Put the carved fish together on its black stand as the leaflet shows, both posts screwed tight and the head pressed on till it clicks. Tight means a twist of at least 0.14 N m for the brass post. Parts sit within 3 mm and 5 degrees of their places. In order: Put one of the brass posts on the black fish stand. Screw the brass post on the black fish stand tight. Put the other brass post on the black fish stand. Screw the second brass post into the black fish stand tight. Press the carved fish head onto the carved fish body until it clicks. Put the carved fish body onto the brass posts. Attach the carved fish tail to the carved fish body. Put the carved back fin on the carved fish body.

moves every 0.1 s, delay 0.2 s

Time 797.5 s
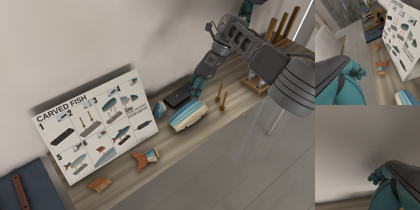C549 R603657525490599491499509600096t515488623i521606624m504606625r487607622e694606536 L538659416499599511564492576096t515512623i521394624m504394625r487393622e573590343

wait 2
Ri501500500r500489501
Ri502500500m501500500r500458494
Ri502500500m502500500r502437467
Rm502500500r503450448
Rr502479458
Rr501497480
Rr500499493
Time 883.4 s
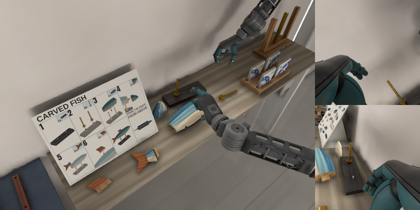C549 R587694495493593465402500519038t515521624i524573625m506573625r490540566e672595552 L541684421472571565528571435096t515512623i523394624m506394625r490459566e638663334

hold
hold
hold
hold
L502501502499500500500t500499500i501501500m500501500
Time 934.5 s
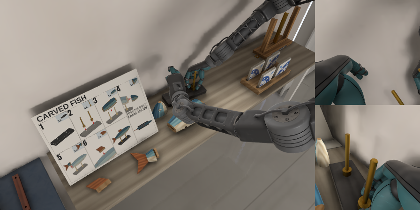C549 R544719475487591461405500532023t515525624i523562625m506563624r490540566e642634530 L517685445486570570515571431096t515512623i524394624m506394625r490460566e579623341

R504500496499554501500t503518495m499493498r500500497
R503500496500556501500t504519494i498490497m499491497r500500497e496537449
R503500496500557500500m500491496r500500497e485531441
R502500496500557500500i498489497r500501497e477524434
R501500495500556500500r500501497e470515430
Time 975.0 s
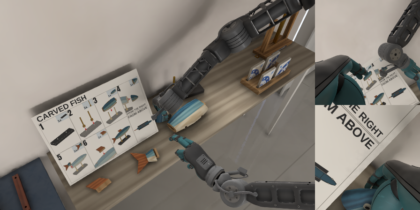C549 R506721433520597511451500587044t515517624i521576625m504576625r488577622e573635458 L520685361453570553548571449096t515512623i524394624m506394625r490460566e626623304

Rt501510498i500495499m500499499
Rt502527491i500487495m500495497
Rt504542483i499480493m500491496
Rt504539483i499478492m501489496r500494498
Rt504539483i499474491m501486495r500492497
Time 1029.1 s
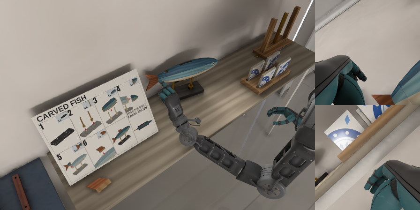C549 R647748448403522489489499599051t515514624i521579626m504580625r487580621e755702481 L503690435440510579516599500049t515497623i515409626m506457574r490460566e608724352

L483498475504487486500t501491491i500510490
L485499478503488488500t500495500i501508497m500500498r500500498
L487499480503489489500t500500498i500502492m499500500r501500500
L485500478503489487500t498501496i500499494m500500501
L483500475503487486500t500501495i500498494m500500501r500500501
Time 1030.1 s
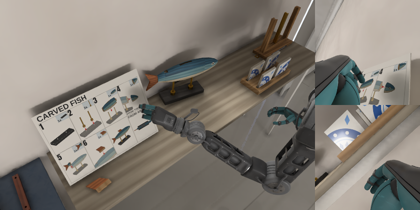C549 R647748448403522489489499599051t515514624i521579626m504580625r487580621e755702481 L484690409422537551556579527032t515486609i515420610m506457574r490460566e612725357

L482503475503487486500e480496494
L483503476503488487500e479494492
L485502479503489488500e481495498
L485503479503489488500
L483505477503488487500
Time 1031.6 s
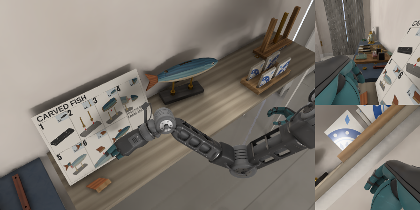C549 R647748448403521489489499599051t515514624i521579626m504580625r487580621e755702481 L458700371447583516559523577032t515486609i515421610m506457574r490460566e576711368

L482510475503487487500
L480512474503488486500
L478515471503487485500
L479516471504486485500
L487510482503491490500
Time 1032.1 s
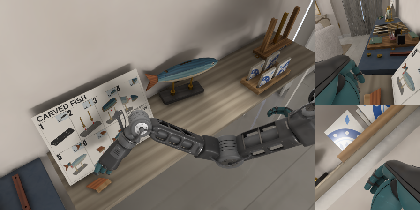C549 R647748448403522489489499599051t515514624i521579626m504580625r487580621e755702481 L447709355469595511541503591032t515486609i515421610m506457574r490460566e560696370

L496504494
hold
hold
hold
hold
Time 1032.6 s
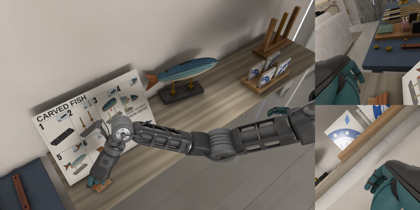C549 R647748448403522489489499599051t515514624i521579626m504580625r487580621e755702481 L445711352474596511536499593032t515486609i515421610m506457574r490460566e555689370

L499499500
L499499500
hold
hold
hold
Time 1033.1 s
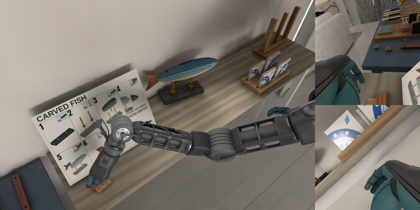C549 R647748448403522489489499599051t515514624i521579626m504580625r487580621e755702481 L445710352474596511536499593032t515486609i515421610m506457574r490460566e554688370

hold
L498515499499500500500
L496529499
L496535500
L496533501500499500500
L495528502
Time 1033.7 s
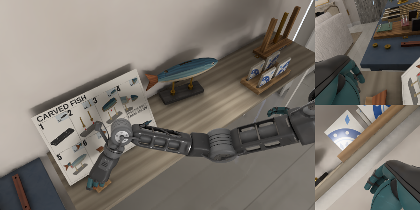C549 R647748448403522489489499599051t515514624i521579626m504580625r487580621e755702481 L444718352474596510536500593032t515486609i515421610m506457574r490460566e555689369

L495522502
L497517501
L499513500
L500508500
hold
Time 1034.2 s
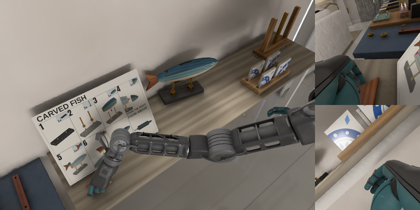C549 R647748448403522489489499599051t515514624i521579626m504580625r487580621e755701481 L441730353474596510535500594032t515485608i515421609m506457574r490460566e555688369

Lt500501501
Li500499501
Lt501496499i501505499
Lt501495499i501509499
Li501506499
Lt499500500i500501499
Lt499497500i500502499m500500498r500500499
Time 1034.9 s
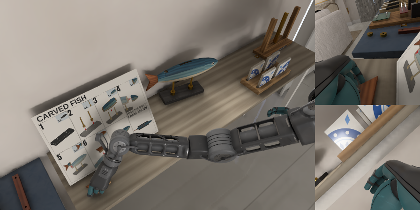C549 R647748448403521489489499599051t515514624i521579626m504580625r487580621e755702481 L441731353474596510535499594028t516484607i516425608m506456574r490460566e555688369

Lt500495500i501505498m500500497r500500497
Lt500494500i501507498m500500497
Lt500493499i501508498m500500497r500500497
Lm500500497r500500497
Lm500500497
Lm500500497r500500497
hold
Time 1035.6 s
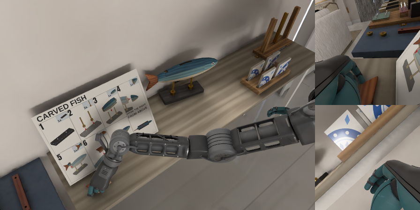C549 R647748448403521489489499599051t515514624i521579626m504580625r487580621e755702481 L441731353474596511535499593026t517483607i516425607m506456569r490460561e555688369

L503498500499501500500m500500497r500499497
L506492502499504500500
L516492509499511500500m500500497r500499498
L526496516500517500500
L533501520500521500500
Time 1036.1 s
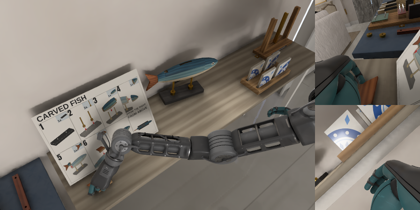C549 R647748448403521489489499599051t515514624i521579626m504580625r487580621e755702481 L444728354475596512543500591026t516483607i516425607m506456565r490459557e558694369

L535501520500523500500m500499499r500499499e535535490
L534500519500524500500
L532500519500524499500
L529501518500521499500
L523503515500516500500
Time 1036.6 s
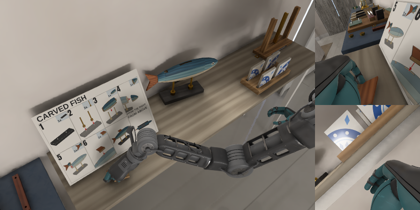C549 R647748448403522489489499599051t515514624i521579626m504580625r487580621e755702481 L463729365482596521576500566027t516482607i516425607m506455563r490457556e576712364

L514507509500510500500
L505509503t500495499i501506499
L500506500t500498500i500502500
Lt500501500i500499500
Lt500504502i500497500
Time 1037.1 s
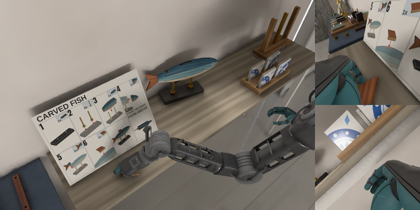C549 R647748448403522489489499599051t515514624i521579626m504580625r487580621e755701481 L470731369485596523585500553027t516482607i516425608m506455563r490457556e583716362

Lt499505503i500497501
hold
hold
L502505501500500499500t498505503
hold
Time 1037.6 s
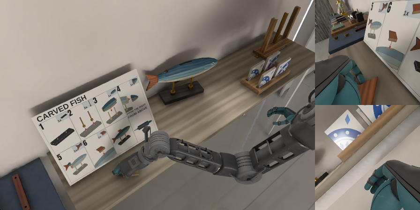C549 R646748448403521489489499599051t515514624i521579626m504580625r487580621e755702481 L469730369485596523585500553031t516484608i516421609m506455563r490457556e583715362

Lt498506503
Lt498507503
Lt498507503
Lt498508503
L503506502
L503499502497500498500t498508502
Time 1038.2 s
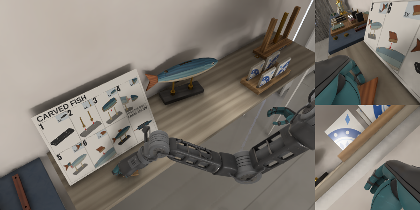C549 R646748448403521489489499599051t515514624i521579626m504580625r487580621e755702481 L469730369486596524585500552032t515485610i516421609m506455563r490457556e582715362

L503492503494500496500
L500490503488500493500
L497490503483500490500t501497498m500501504r500501504
L496491502481499489500t501494498i499499501m500502507r500501505
L498493502481499488500t501494498m500501508r500501505
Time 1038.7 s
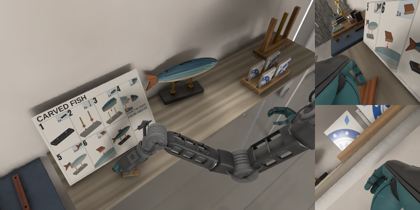C549 R647748448403522489489499599051t515514624i521579626m504580625r487580621e756702481 L470727369496600507585500552038t514492611i516421609m506456564r490458557e576711363

L499494502481500488500m500500506r500501505
L499495502483500489500m500499504r500501505
L499496501490500493500
Lm500500502
hold
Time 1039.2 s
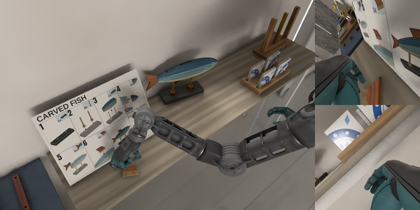C549 R647748448403521489489499599051t515514624i521579626m504580625r487580621e755702481 L470723369514596477585500553033t515486609i515420610m506456573r490460565e566703365

L501501500500500500500
L500501500
L500506499
L502511498
L503513498
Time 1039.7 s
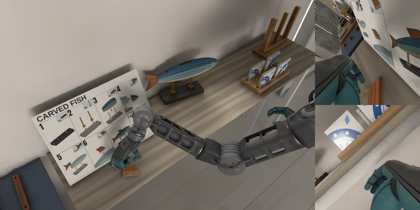C549 R647748448403521489489499599051t515514624i521579626m504580625r487580621e755702481 L470725369515596477585500553032t515486609i515420610m506457574r490460566e566703365

L501512498
L500511499
L500510499
L501506499
Lt501500500
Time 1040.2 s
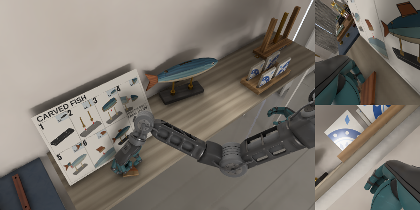C549 R647748448403522489489499599051t515514624i521579626m504580625r487580621e755702481 L470730368515596477585500553032t515486609i515421610m506457574r490460566e568705364

hold
L501504500
Lt502496497i501505498
Lt501496499i500501500
Li500503499m500500499r500500499
Lt500495500i501505499m500500497r500500497
Lt500495499i501506498
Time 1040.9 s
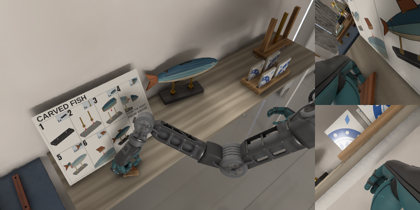C549 R647748448403521489489499599051t515514624i521579626m504580625r487580621e755702481 L470730368514596477585500553028t516483607i516423608m506457574r490460566e568705364

Lt501494498i501506498m500500497r500500497
Lt501493498i501507498m500500497r500500497
L501502500m500500497
Lm500500497r500500497
L501501500
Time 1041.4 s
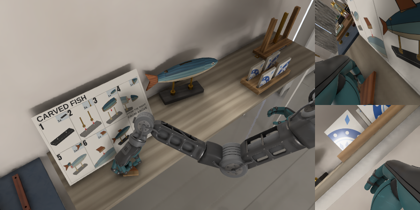C549 R647748448403521489489499599051t515514624i521579626m504580625r487580621e755702481 L470731368515596477585500553026t516482607i516424607m506457569r490460560e568705364

L501495500m500500497r500499497
L501488500
L500479501m500500497r500499498
L501473502
L506470505
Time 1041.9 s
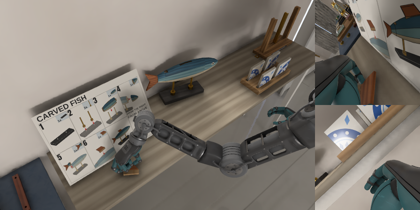C549 R647748448403522489489499599051t515514624i521579626m504580625r487580621e755702481 L471726368515596477585500553026t516482607i516424607m506457565r490458557e567704364

L511470508i501506499m500499499r500498499
L513473510
L513477510
L508487506
hold
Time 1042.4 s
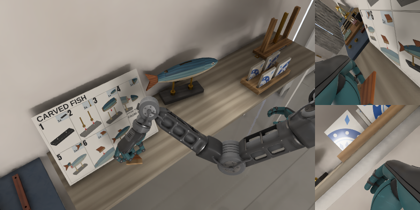C549 R647748448403522489489499599051t515514624i521579626m504580625r487580621e755702481 L476711372514596477585500553027t516482607i516424607m506456563r490456555e566703366

L500500500
hold
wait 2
L501501500
hold
hold
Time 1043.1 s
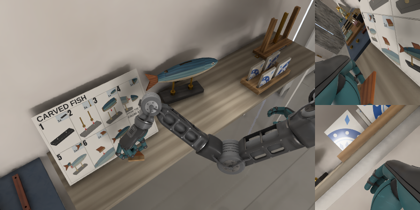C549 R647748448403522489489499599051t515514624i521579626m504580625r487580621e755702481 L477710372515596477585500553027t516482607i517424607m506456563r490456555e566703366

hold
B499497500
B497488500
B493475500
R503500503501500500500 B489462500
B487451500
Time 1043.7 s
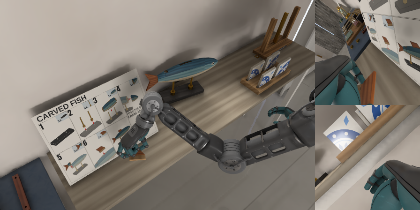C549 R650748450403521489489499599051t515514624i521579626m504580625r487580621e760702484 L480709375515596477585500553027t516482607i517424607m506456563r490456555e570703369

B485444500
B483441500
B483441501
B484443501
R500500500 B486449500
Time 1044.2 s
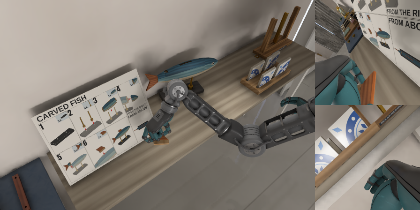C549 R678748471403521489489498599051t515514624i521579626m504580625r487580621e784702502 L509710396515596477585499553027t516482607i517424607m506456563r490456555e595703388

B488458500
B491469500
B495481500
hold
hold
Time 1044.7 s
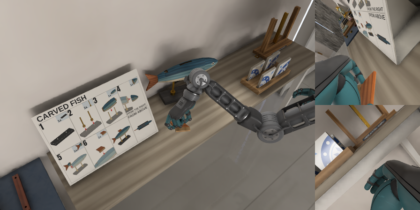C549 R694748483403522489489498599051t515514624i521579626m504580625r487580621e801702515 L524711407515596477585499553027t516482607i517424607m506456563r490456555e612703401

hold
hold
hold
Lt501493498i500506499m500499499
hold
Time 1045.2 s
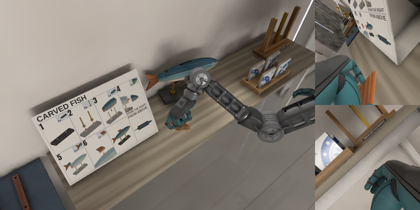C549 R693748482403521489489498599051t515514624i521579626m504580625r487580621e801702515 L523710407515596477585500553027t516482607i517424607m506456563r490456555e612703400

hold
hold
hold
L502491512507500505500
L504481523514499511500
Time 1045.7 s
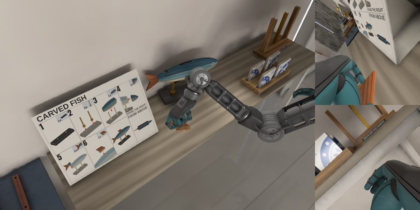C549 R693748482403521489489498599051t515514624i521579626m504580625r487580621e801702515 L523710407515596477585500553027t517482607i516424608m506455562r490456555e612703400

L505479527516499512500
L504481525515499510500
L503482523514499509500
L503483521514499509500
L503486519513499507500
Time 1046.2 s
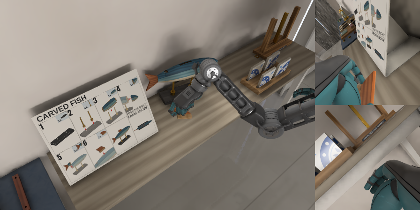C549 R693748482403521489489498599051t515514624i521579626m504580625r487580621e801702515 L524700421496600504584501554027t517482607i516424608m506455562r490456555e616706408

L503487518513499506500
L503484521515499507500e504501510
L503483523516498507500e503502503
L503485521515499506500e502501503
L502487518513499505500e502501501
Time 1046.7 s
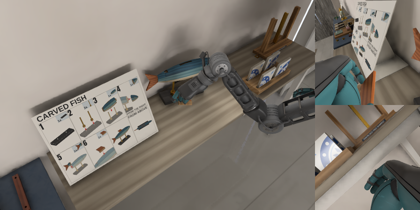C549 R693748482403521489489498599051t515514624i521579626m504580625r487580621e801702515 L526691434482593533582496557027t517482607i516424608m506455562r490456555e618707413

L502486520515499504500e501501501
L503485522517500504500e501501500
L503484522517500504500e502502499
L502486520515499504500e501502497
L502487519515500503500e501502497
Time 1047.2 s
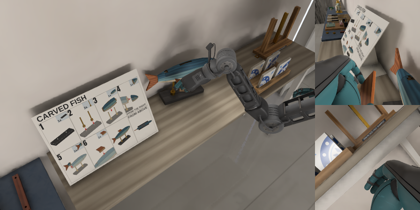C549 R693748482403521489489498599051t515514624i521579626m504580625r487580621e801702515 L527683445475580555582487555027t517482607i516424608m506455562r490456555e619707414

L502486520516500503500e501501497
L502485522517500502500e502501500
L502485523518500502500e502501501
L502486521516501501500e501501499
L502488519515501501500e499501496
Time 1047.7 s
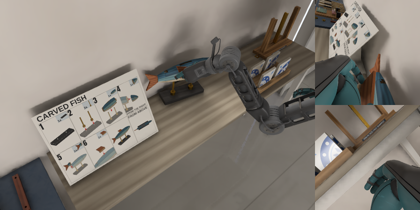C549 R693748482403521489489498599051t515514624i521579626m504580625r487580621e801702515 L528674457472558576583475550027t517482607i516424608m506455562r490456555e620708413

L502485523518501500500e501501501
L502484528521501499500e503501505
L502491525519501499500e505503500
L502502518514501500500e507507493
L501505508507501500500e505505494
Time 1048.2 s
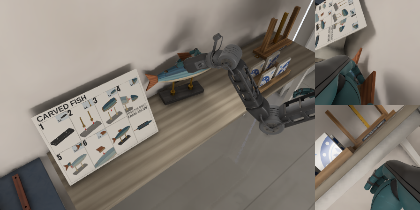C549 R693748482403521489489498599051t515514624i521579626m504580625r487580621e801702515 L529666471473530591583459538027t517482607i516424608m506455562r490456555e621709413

Le502502498
hold
hold
L499505502501499499500
L497509503502499499500
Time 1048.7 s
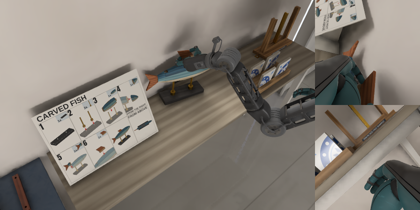C549 R693748482403521489489498599051t515514624i521579626m504580625r487580621e801702515 L529667473474525593583457535027t517482607i516424608m506455562r490456555e622710412

L497511503501499499500e503503496
L498509501501499499500e501502492
Le501501494
L500501500
hold
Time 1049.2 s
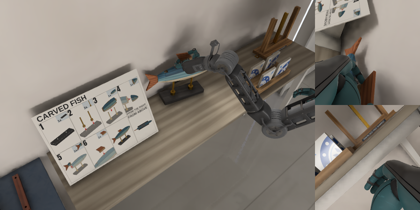C549 R693748482403521489489498599051t515514624i521579626m504580625r487580621e801702515 L528672474473523593582454535027t517482607i516424608m506455562r490456555e623711410

hold
L500501499
L501502499
L501504499
L500505500
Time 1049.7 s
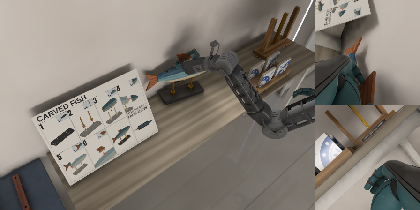C549 R693748482403521489489498599051t515514624i521579626m504580625r487580621e801702515 L528672474473523593582454535027t517482607i516424608m506455562r490456555e623711410

L500505500
L500506500
hold
Lt496493498
hold
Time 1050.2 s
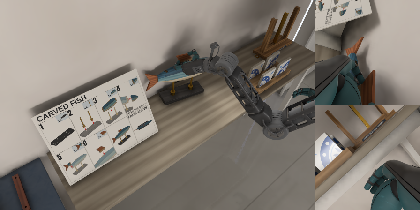C549 R693748482403521489489498599051t515514624i521579626m504580625r487580621e801702515 L528673474473522594582455535027t520482607i516424607m506455562r490456555e624712409

hold
L500501501496501500500
L500499502494503501500
L500500502494503501500
L500502501496502500500
L500502500
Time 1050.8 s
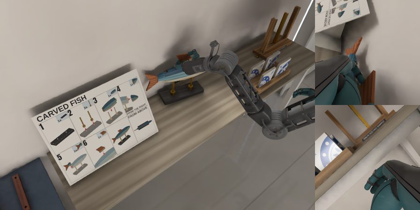C549 R693748482403521489489498599051t515514624i521579626m504580625r487580621e801702515 L528673474475527593583457535027t518482607i516424608m506455562r490456555e622710409

hold
hold
L500501499500499501500
L500501499501499501500
L501503499
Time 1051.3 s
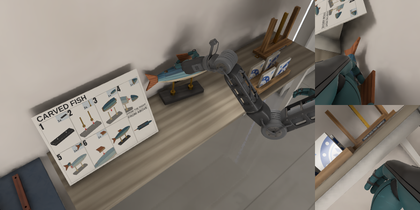C549 R693748482403521489489498599051t515514624i521579626m504580625r487580621e801702515 L528673474475529592584458535027t518482607i516424608m506455562r490456555e622710408

L500505499501500500500
L500507500
L501508500
Lt495493498i501507499
hold
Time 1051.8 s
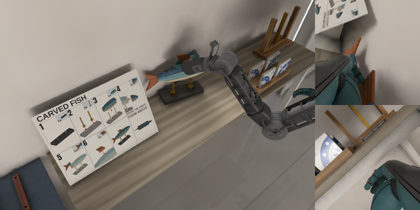C549 R692748482403521489489498599051t515514624i521579626m504580625r487580621e801701515 L528673474475527593584458535028t519482607i516424608m506455562r490456555e623711408

hold
L500506501
hold
L500504502496501498500
L499502502494502497500
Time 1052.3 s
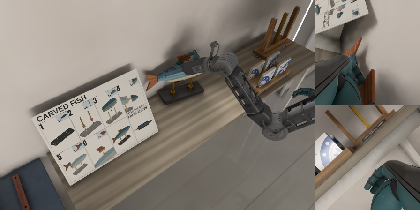C549 R692748482403521489489498599051t515514624i521579626m504580625r487580621e801702515 L528674473475527593584458535028t519483607i517425608m506455562r490456555e623711408

L499500503493503496500
L499499502493503496500
L499501501494503498500
L500503501496502499500
L500503500498501499500
